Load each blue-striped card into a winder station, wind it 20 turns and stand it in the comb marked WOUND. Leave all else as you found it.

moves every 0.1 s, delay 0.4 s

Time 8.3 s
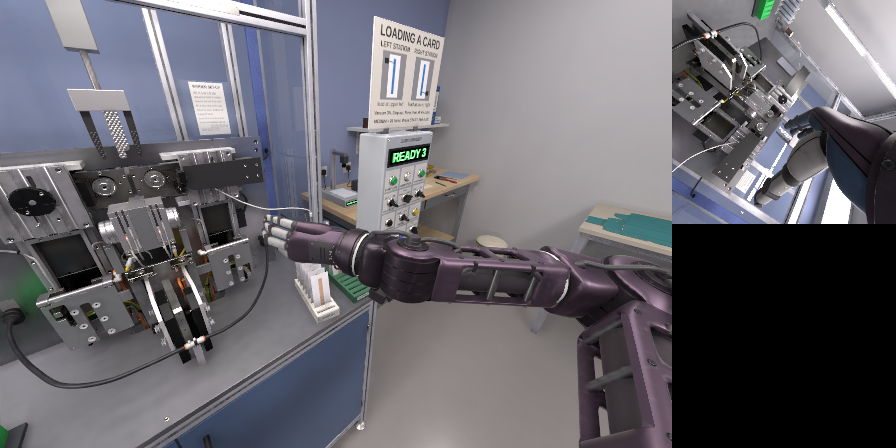C526 R483551340465500594406500465081t513490603i518589604m503590605r489590602l476588586e585556302 E480526

R499523499e501523499
R499522499e501523499
R499522499e500523499
R499521499e500523499
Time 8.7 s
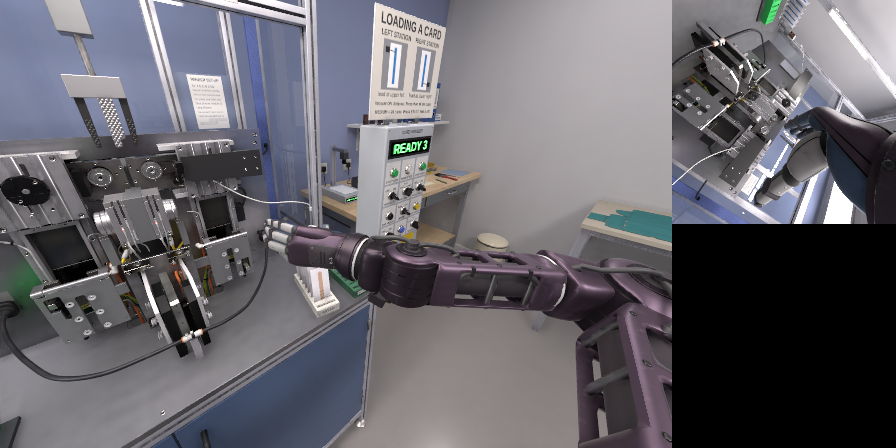C526 R483552340465500594406500465081t513490603i518589604m503590605r489590602l476588586e585557302 E480526

R499517499e500520499
R499509499e500511499
Re499506500
hold
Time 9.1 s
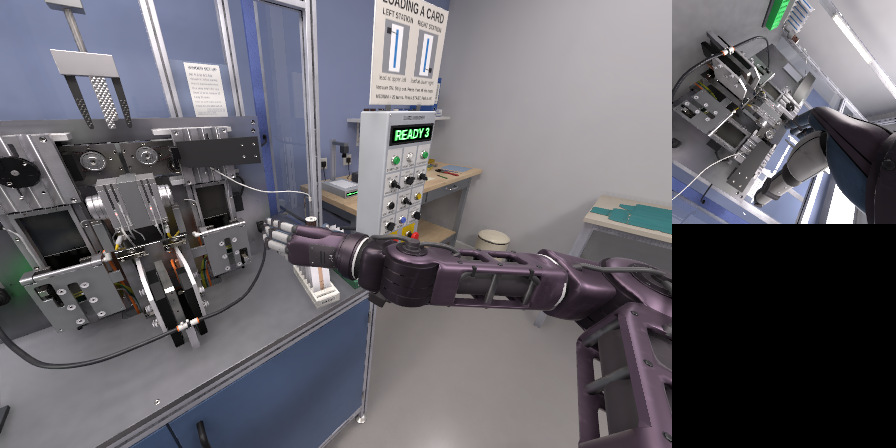C526 R483552340465500594406500465081t513490603i518589604m503590605r489590602l476588586e585557302 E480526

hold
hold
hold
B500498500
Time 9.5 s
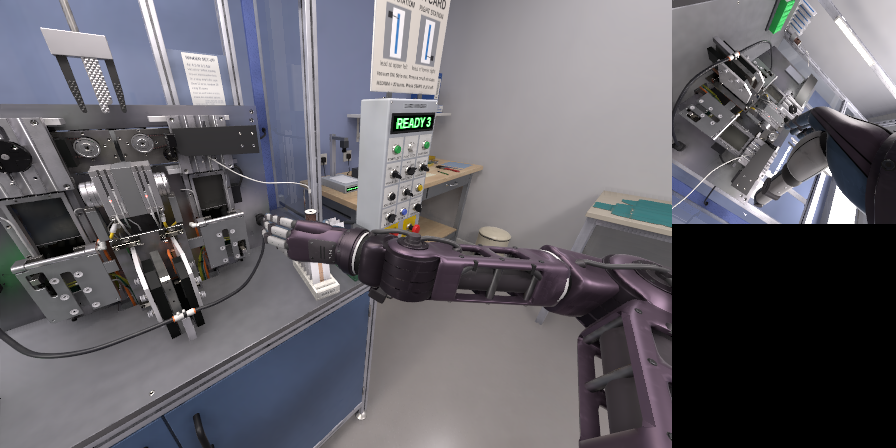C526 R483550340465500594406500465081t513490603i518589604m503590605r489590602l476588586e585555302 E480526

B501494502
B501489503
B502483504
B502478506
R500500500 B503474507
